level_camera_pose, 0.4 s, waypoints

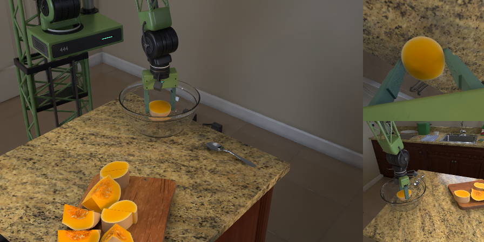R -57 807 1390, 0 100 1, -98 0 -22, 76. Base. Camera 1794, 1 52 85, 100 -2 0
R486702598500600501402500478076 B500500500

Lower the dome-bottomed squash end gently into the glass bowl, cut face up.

R486710598500600500402500478072
